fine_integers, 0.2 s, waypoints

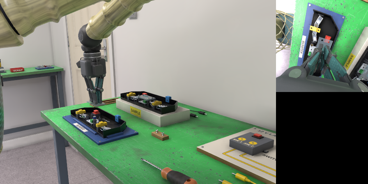R 524 99 95, 1 1 -100, 100 1 1, 4. Camera 107 -867 350, 52 83 -22, 84 -54 -4
52378,9915,9509,-22135,-22282,-213,371

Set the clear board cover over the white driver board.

50297,7505,7994,-22119,-22272,-76,426
